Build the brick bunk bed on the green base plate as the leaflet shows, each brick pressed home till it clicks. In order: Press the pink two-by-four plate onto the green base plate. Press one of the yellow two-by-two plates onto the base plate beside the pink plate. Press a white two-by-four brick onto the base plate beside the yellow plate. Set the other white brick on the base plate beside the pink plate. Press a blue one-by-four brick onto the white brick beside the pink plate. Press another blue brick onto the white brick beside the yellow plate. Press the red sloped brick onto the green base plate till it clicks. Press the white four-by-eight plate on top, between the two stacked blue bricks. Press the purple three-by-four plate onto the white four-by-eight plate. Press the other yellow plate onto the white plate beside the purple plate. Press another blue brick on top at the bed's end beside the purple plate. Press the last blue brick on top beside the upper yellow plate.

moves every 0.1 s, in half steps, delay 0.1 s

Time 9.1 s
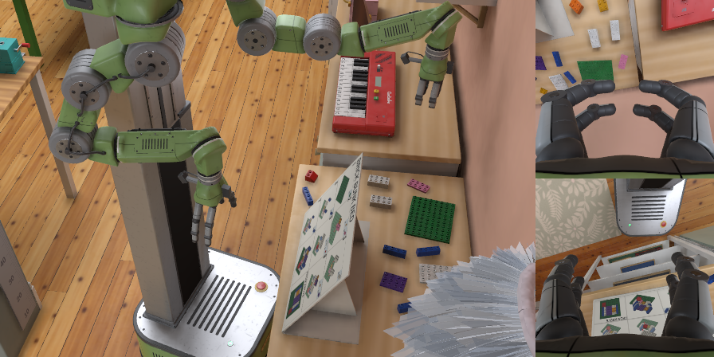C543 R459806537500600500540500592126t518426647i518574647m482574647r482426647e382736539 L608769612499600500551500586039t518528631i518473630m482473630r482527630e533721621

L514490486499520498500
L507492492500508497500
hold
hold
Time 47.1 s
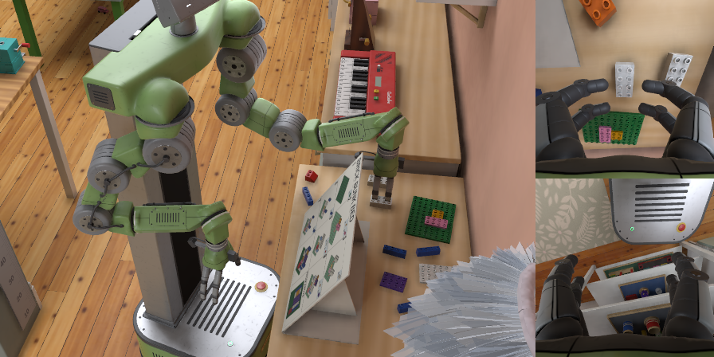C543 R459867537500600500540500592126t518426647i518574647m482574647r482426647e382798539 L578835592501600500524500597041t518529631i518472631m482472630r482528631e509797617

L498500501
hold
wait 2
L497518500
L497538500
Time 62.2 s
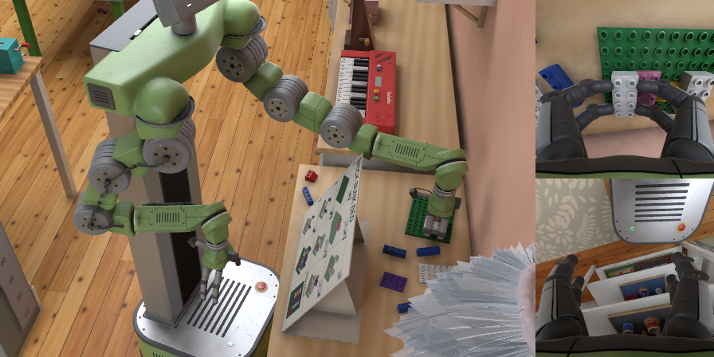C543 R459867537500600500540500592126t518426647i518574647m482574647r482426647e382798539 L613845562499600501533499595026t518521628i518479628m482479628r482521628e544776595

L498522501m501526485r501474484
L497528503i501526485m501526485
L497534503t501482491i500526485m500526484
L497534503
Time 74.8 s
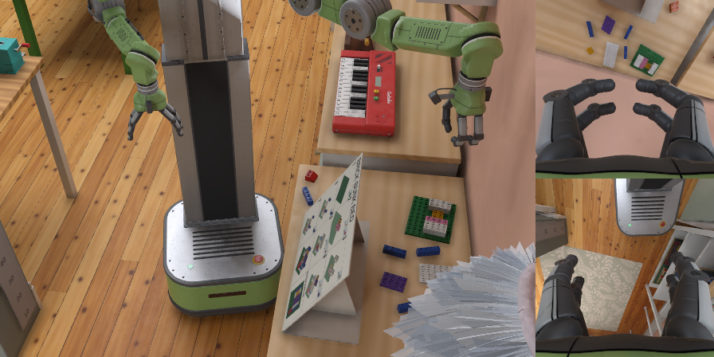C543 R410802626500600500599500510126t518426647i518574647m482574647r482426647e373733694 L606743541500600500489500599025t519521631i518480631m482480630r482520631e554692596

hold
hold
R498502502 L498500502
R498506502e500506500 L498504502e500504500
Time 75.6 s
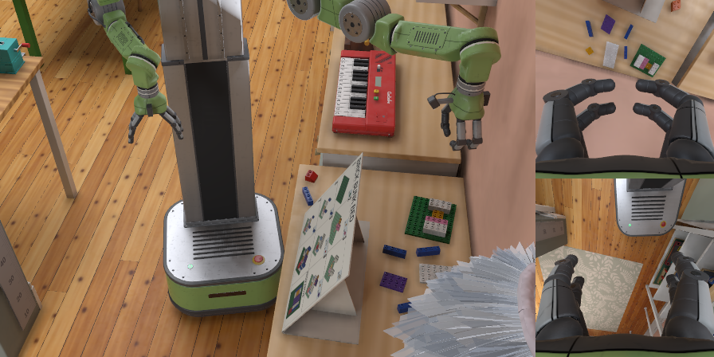C543 R410807626500600500599500510126t518426647i518574647m482574647r482426647e373737694 L606749541500600500489500599025t519521631i518480631m482480630r482520631e553697596

R498538502e500538500 L498536502e500538500
R498546502e502540500 L498542502e500542500
R498548502e502540500 L498546502e500544500
R498544502e500540500 L496544503e500542500
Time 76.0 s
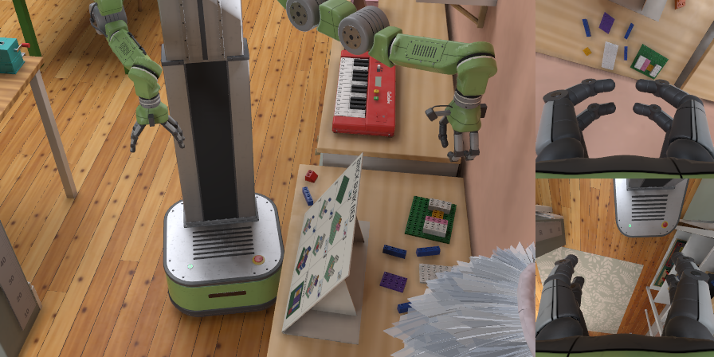C543 R410816626500600500599500510126t518426647i518574647m482574647r482426647e373746694 L606758541500600500489500599025t519521631i518480631m482480630r482520631e553706597

R498538500e500540500 L496536503e500538500
R498538500e502540500 L496534503e500538500
R496538503e500538500 L498536502e500538498
R496536503e500538500 L498534502e500538498
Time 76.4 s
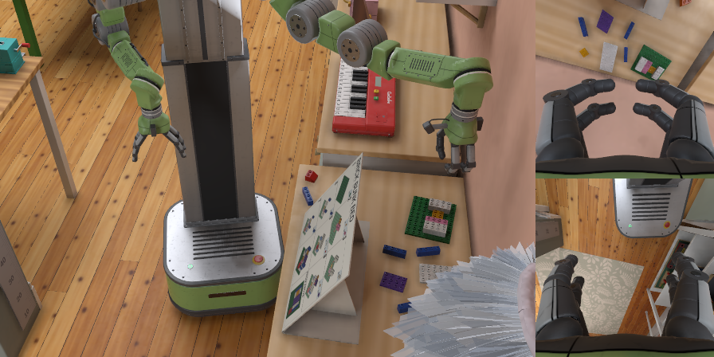C543 R410825626500600500599500510126t518426647i518574647m482574647r482426647e373754694 L606767541500600500489500599025t519521631i518480631m482480630r482520631e553714597

R498538502e500540500 L498534502e500538500
R498542502e500542500 L496538503e500540500
R498540500e500542500 L496538503e500540498
R498540500e502540500 L498538500e500540498
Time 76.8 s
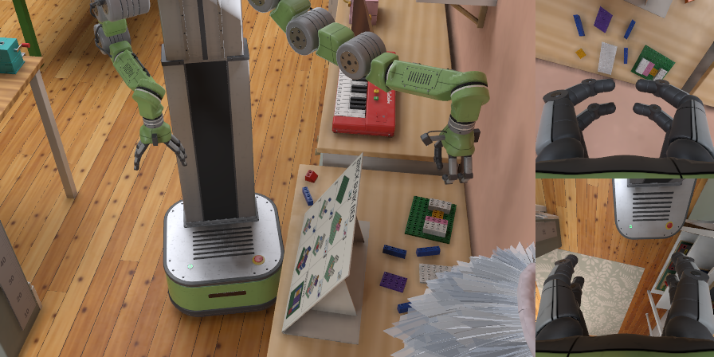C543 R410835626500600500599500510126t518426647i518574647m482574647r482426647e373763694 L606776541500600500489500599025t519521631i518480631m482480630r482520631e553723597

R498540502e500540500 L498538500e500540498
R498538502e500540500 L496536503e500540500
R498536500e500540500 L496534503e500538500
R498538500e500540500 L498536502e500538500
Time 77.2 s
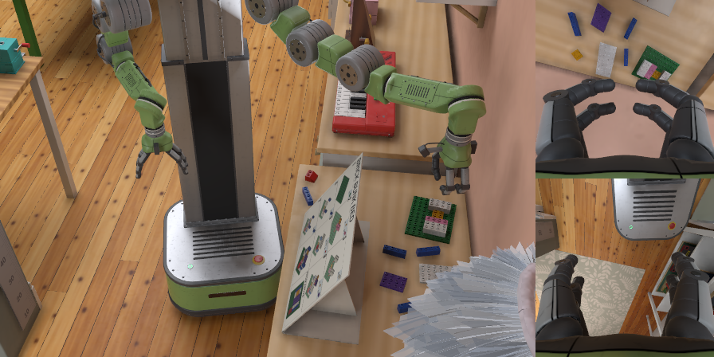C543 R410844626500600500599500510126t518426647i518574647m482574647r482426647e373772694 L606785541500600500489500599025t519521631i518480631m482480630r482520631e553732597

R498542502e500540498 L498540502e500540500
R498542502e500540500 L498538502e500540500
R498538502e500540500 L498536502e500540500
R498538500e500540500 L498536502e500538500
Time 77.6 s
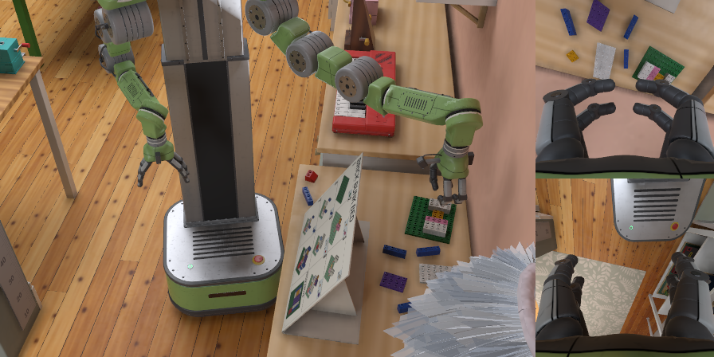C543 R410853626500600500599500510126t518426647i518574647m482574647r482426647e373781694 L606794541500600500489500599025t519521631i518480631m482480630r482520631e553741597

R498538500e500538500 L496536503e500538500
R498538502e500538500 L496536501e500538498
R498538502e500540500 L498534500e500538498
R498540500e500540500 L498538502e500540500
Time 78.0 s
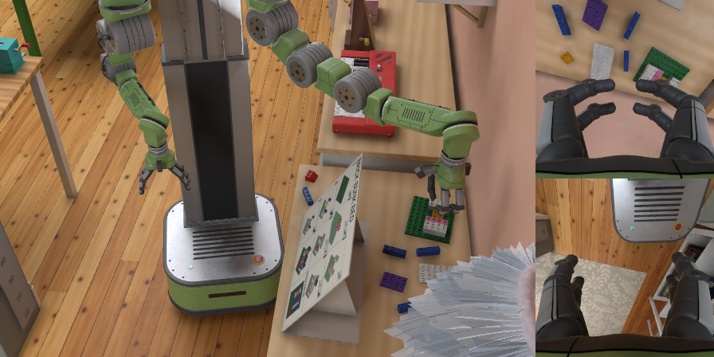C543 R409861626500600500599500510126t518426647i518574647m482574647r482426647e373790694 L606802541500600500489500599025t519521631i518480631m482480630r482520631e553750596

R498538500e500538500 L498538502e500538500
R498536502e500538500 L498534502e500536500
R498538502e500540500 L498534502e500538500
R498540500e500540498 L496538503e500540500
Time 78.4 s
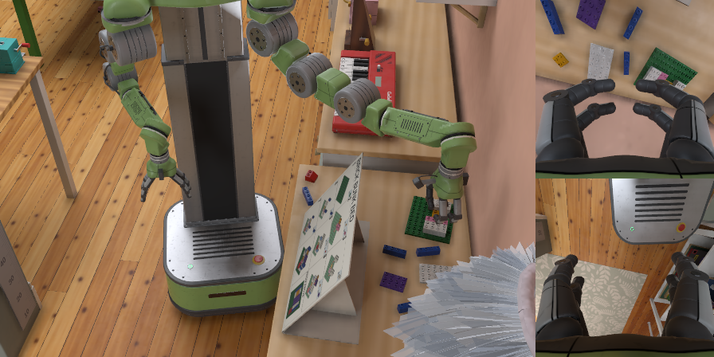C543 R409869626500600500599500510126t518426647i518574647m482574647r482426647e373798694 L606810541500600500489500599025t519521631i518480631m482480630r482520631e553758597

R500536500e500538498 L496536501e500538500
R500536502e500536500 L498534500e500536498
R498536502e500536500 L498534502e500536500
R498536500e502536500 L498532502e500536500
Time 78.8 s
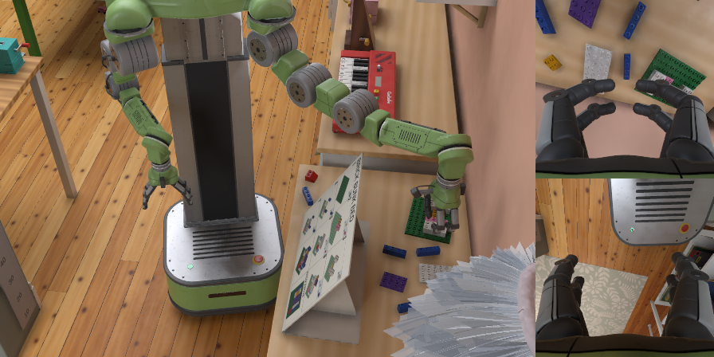C543 R410877626500600500599500511126t518426647i518574647m482574647r482426647e373806694 L606818541500600500489500599025t519521631i518480631m482480630r482520631e553766597

R498534500e502536500 L498532502e500534500
R498534502e500536500 L498532502e500534500
R498534502e500536500 L498532502e500536500
R498536500e500536500 L498534500e500536498
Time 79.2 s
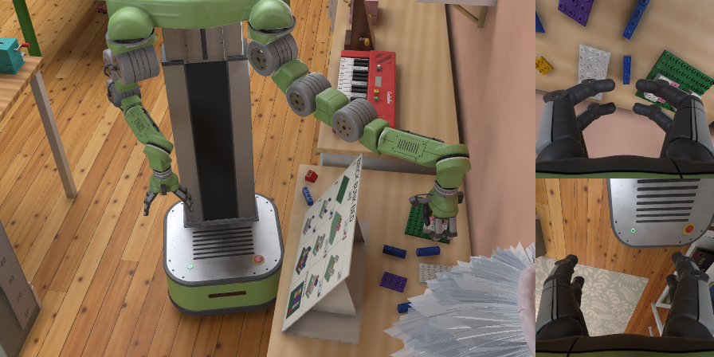C543 R409885626500600500599500510126t518426647i518574647m482574647r482426647e373814694 L606827541500600500489500599025t519521631i518480631m482480630r482520631e553774597

R498536500e500536500 L498532500e500536498
R500534500e500536500 L498530502e500534500
R500528502e500534500 L498526502e500530500
R498522502e500532500 L498520502e500526500
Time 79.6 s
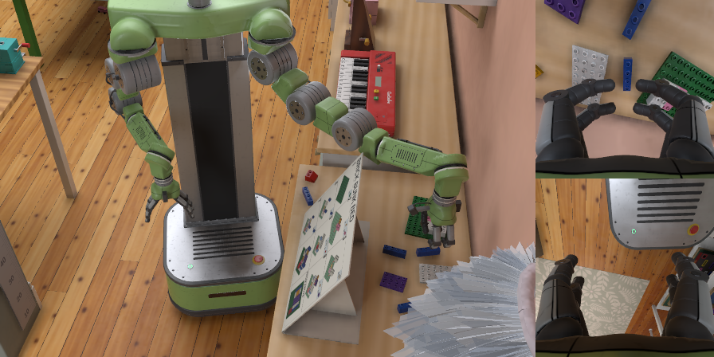C543 R410892626500600500599500510126t518426647i518574647m482574647r482426647e373822694 L606833541500600500489500599025t519521631i518480631m482480630r482520631e553782596

R498516502e500522500 L498514502e500518498
R498508500e500512500 Le500510498
Re502504502
hold
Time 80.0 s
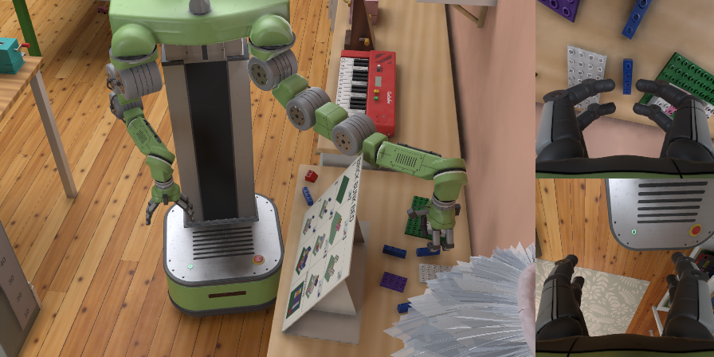C543 R409894626500600500599500510126t518426647i518574647m482574647r482426647e373825694 L606835541500600500489500599025t519521631i518480631m482480630r482520631e554784596

hold
L492510503
L487520508
L487522508
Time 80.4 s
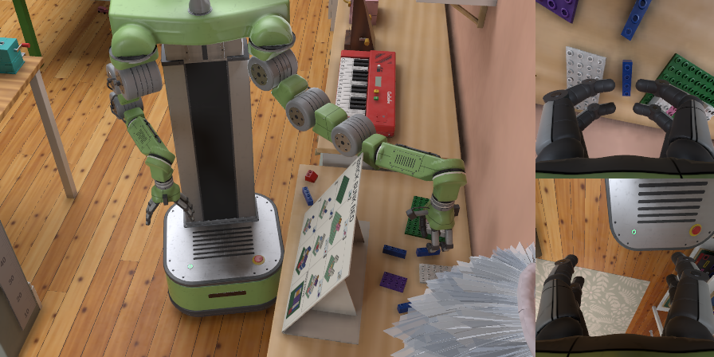C543 R409894626500600500599500510126t518426647i518574647m482574647r482426647e373825694 L605838542500600500489500599025t519521631i518480631m482480630r482520631e553787597

L491522508
L495528505
L496534503
L498530500
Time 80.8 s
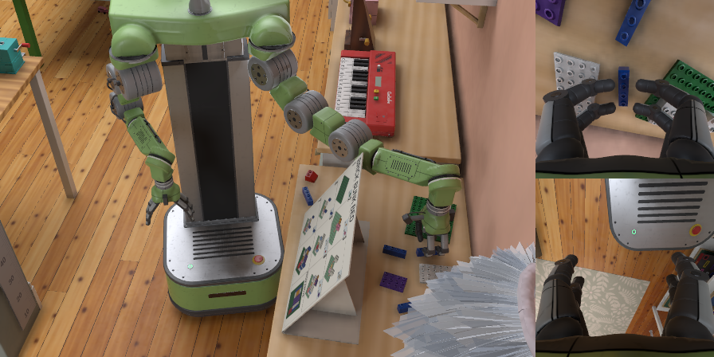C543 R409894626500600500599500510126t518426647i518574647m482574647r482426647e373825694 L604845543500600500489500599025t519521631i518480631m482480630r482520631e552792598

L500520502t500497500i500503500m500503500r500497500
L498510502t500494500i500505500m500505500r500495500
L498504502
L498500500i500505500m500505500r500495500
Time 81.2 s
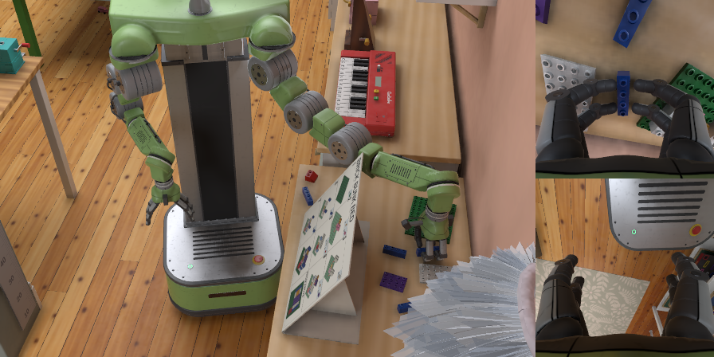C543 R409894626500600500599500510126t518426647i518574647m482574647r482426647e373825694 L604847543500600500489500599016t519516631i518484631m482484630r482516631e551794598

Lt500497500i500505500m500505500r500495500
Li500505500m500505500r500495500
L498500502t500500498i500503498m500503498r500497498
L498500502t499496496i500508494m500508494r500491494
Lt499492494i500514491m500513491r500486491
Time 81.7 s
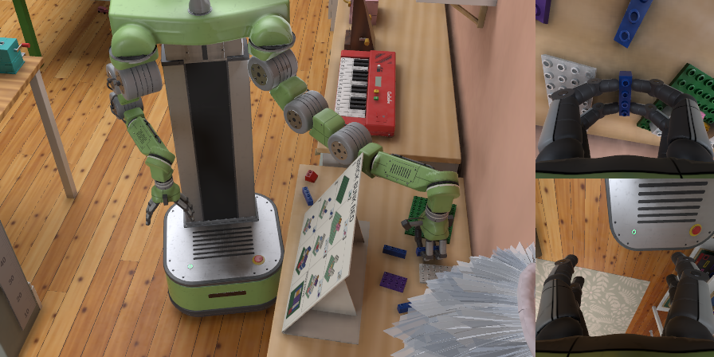C543 R409894626500600500599500510126t518426647i518574647m482574647r482426647e373825694 L604847543500600500489500599013t519515631i518487631m482486631r482514631e551794598

Lm500514492r500485491
R500496502 L498494502t500492496
R500490502e498488498 L498486502e498488500
R498484500e502480500 L498480500e498482500
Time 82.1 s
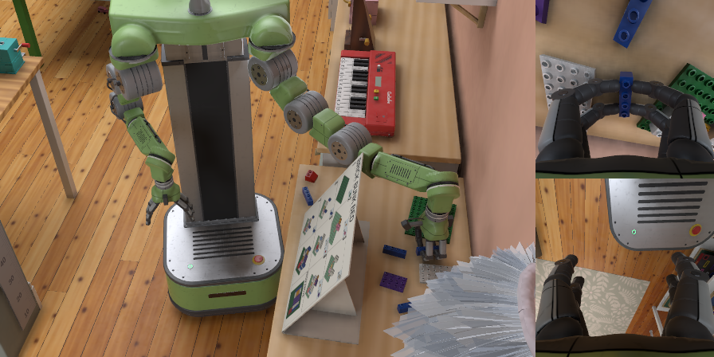C543 R410893626500600500599500510126t518426647i518574647m482574647r482426647e373824694 L604847543500600500489500599011t518514629i518487629m482487629r482514630e551793598

R498478500e502474500 L498474500e500474500
R498470500e500470500 L498468502e500468500
R500462500e500464500 L498460502e500462500
R500458502e500458500 L498456502e498458500
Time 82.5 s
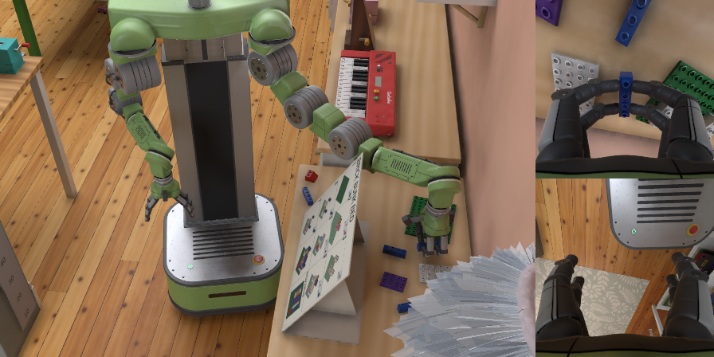C543 R409887626500600500599500511126t518426647i518574647m482574647r482426647e373817694 L604841543500600500489500599011t518514629i518487629m482487629r482514630e551786598

R498452502e500454500 L498450500e500454500
R498448500e500452500 L498444500e500450500
R498446500e502454500 L498442502e500450500
R498452502e500456500 L498450502e500454500
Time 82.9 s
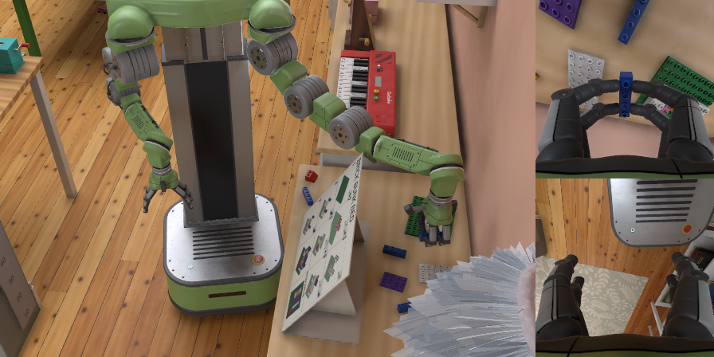C543 R410875626500600500599500510126t518426647i518574647m482574647r482426647e373807694 L604828543500600500489500599011t518514629i518487629m482487629r482514630e551776598

R498456502e500458500 L498454502e500456500
R498458500e500458500 L498456500e500456500
R498458500e502458500 L498456500e498458500
R498458502e500458500 L498454502e498458500
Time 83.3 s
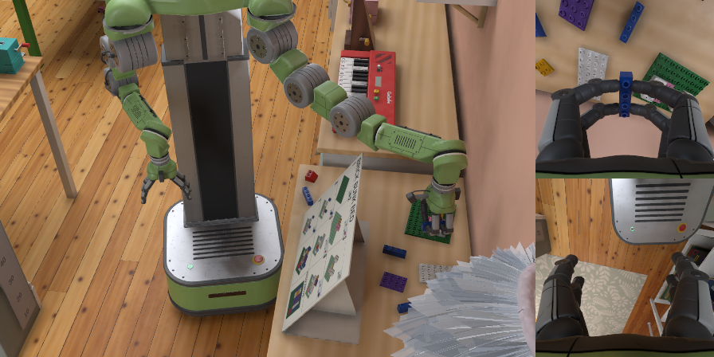C543 R409866626500600500599500510126t518426647i518574647m482574647r482426647e373797694 L604820543500600500489500599011t518514629i518487629m482487629r482514630e552766598

R498460502e500458498 L498456502e498460500
R500458500e500458498 L496456503e498458500
R500456500e500458498 L496454501e498456500
R498458502e500458500 L498456500e500458500
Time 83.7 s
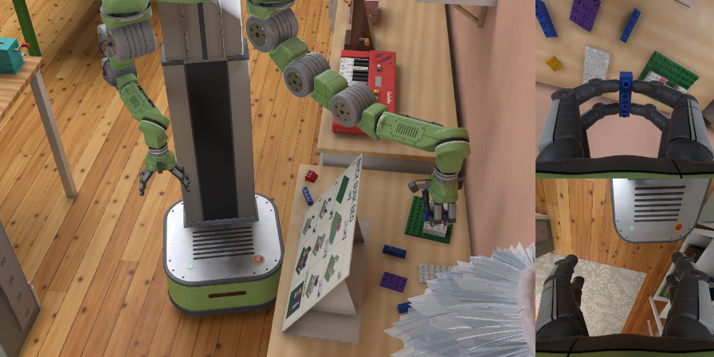C543 R410856626500600500599500510126t518426647i518574647m482574647r482426647e373788694 L604809543500600500489500599011t518514629i518487629m482487629r482514630e551757598

R498462502e500460500 L498458502e500460500
R498458500e502460500 L498456502e500458500
R498458500e502460500 L498456502e500458500
R498460502e500460500 L498458502e500460500
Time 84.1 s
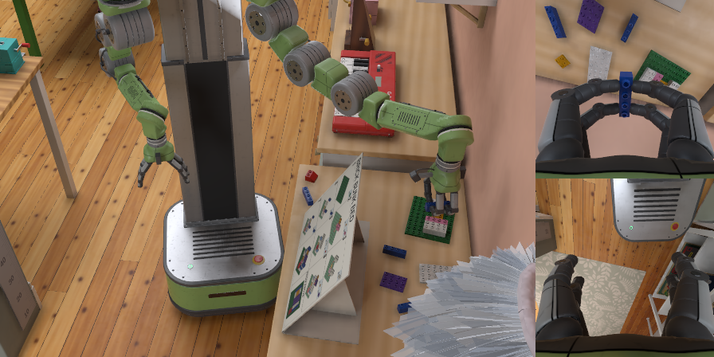C543 R410846626500600500599500510126t518426647i518574647m482574647r482426647e373779694 L604800543500600500489500599011t518514629i518487629m482487629r482514630e551747598

R498462502e500460500 L498460502e500460500
R498458500e500460500 L498456500e500458500
R498460500e500460500 L498456500e500460500
R498462502e500462500 L498458502e498462500
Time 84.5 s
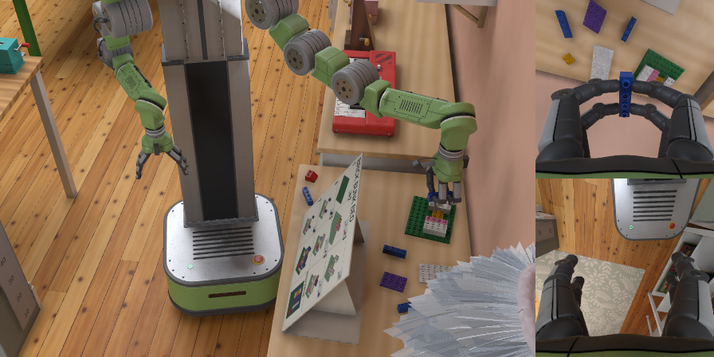C543 R410839626500600500599500510126t518426647i518574647m482574647r482426647e373770694 L604792543500600500489500599011t518514629i518487629m482487629r482514630e552739598

R498462502e500464500 L498460502e498462500
R498462500e500464498 L496462503e498462500
R498460500e500462498 L496458503e498460500
R498462502e500460500 L498460502e500462500
